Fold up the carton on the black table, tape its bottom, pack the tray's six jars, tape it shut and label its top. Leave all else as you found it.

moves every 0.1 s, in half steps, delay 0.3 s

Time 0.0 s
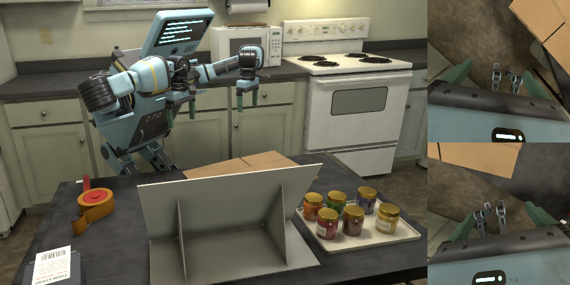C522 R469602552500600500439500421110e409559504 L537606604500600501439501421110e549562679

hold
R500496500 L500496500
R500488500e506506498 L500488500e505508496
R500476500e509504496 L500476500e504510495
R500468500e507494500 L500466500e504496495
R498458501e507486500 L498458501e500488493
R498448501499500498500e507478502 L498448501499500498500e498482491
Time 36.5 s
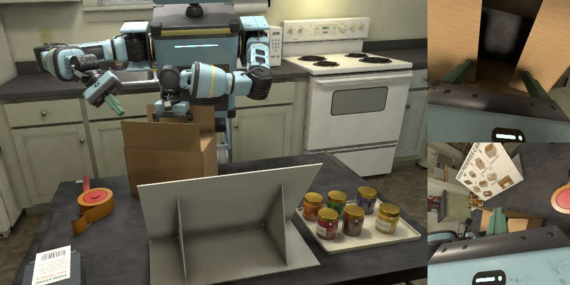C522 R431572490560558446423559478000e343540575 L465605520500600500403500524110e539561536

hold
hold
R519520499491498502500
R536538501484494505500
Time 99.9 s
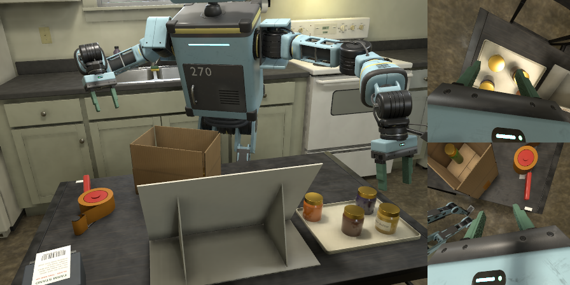C522 R403584543528588462420500440060e367566632 L621613441509597478407500463076e618541529

L498530501
L497560502
L495572504
L497568502
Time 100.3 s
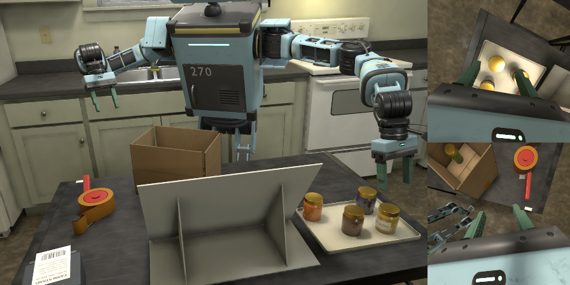C522 R403584543528588462420500440060e367566632 L621613441509597477407500463076e618541529

L500556503
L498542501
L498536501
L498534501
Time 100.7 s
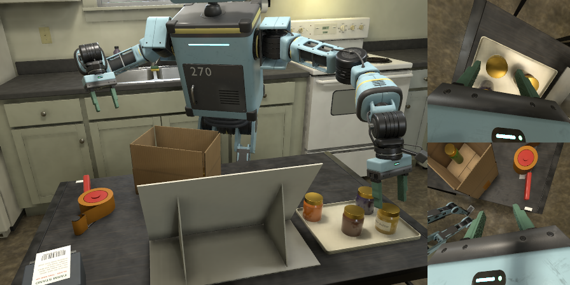C522 R403584543528588462420500440060e367566632 L620629442509597478407500463076e615547527

L502518499
L500506500
hold
hold
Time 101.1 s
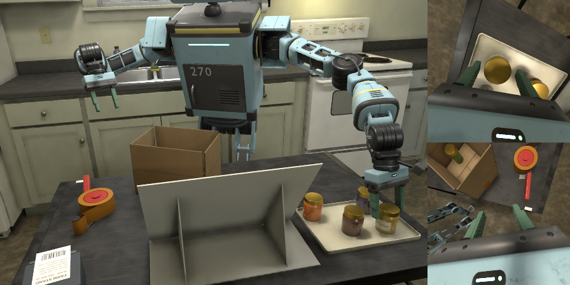C522 R403584543528588462420500440060e366566632 L620636442509597478407500463076e612552526

hold
L500500500500500500460
L500498500500500500460
L500498500500500500460
L499500498500500500460
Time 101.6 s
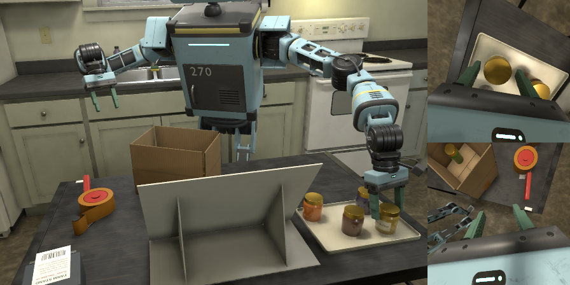C522 R403584543528588462420500440060e366566632 L620636442509597477407500463076e612553525

L499500498500500500490
L500500500500500500490
L500500500500500500490
hold
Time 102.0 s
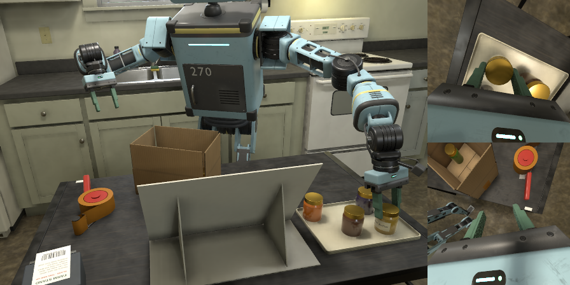C522 R403584543528588462420500440060e366566632 L620636442509597477407500463054e612553525

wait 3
L500446500
L498396501
L489378506
L472394513
L449414518500506500500e527458520
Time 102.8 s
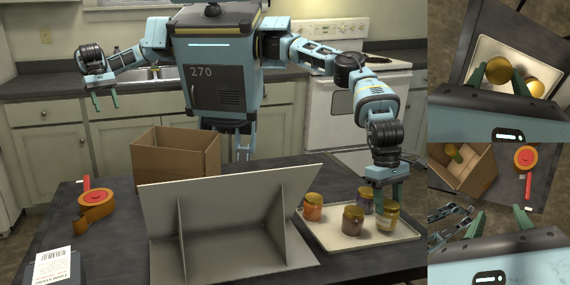C522 R403584543528588462420500440060e366566632 L620629442509597477407500463054e613550526

L427436526500510500500e521466515
L406456534500512500500
L392466540500514500500
L386466542500514500500
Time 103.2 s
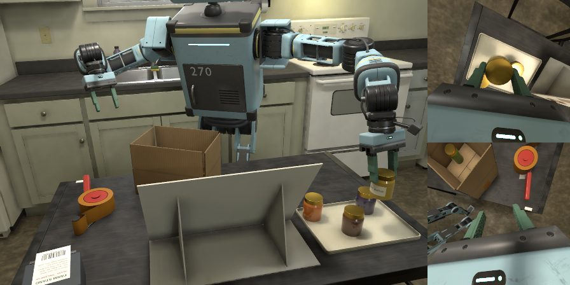C522 R403584543528588462420500440060e367566632 L611608445508597477406500466054e621539531

L385468543501512502500
L385470543501512502500
L386470542500514500500e479484481
L386470542500514500500e468478474
